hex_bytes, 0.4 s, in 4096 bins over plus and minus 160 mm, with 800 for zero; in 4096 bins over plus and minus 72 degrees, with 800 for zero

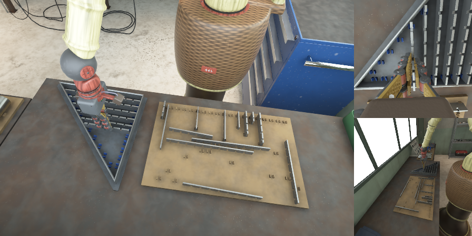R -224 645 402, 0 100 0, 16 0 99, 4. Camera 714, 3 83 56, 100 -4 0

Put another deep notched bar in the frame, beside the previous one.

8037FB8C8800800800FFF
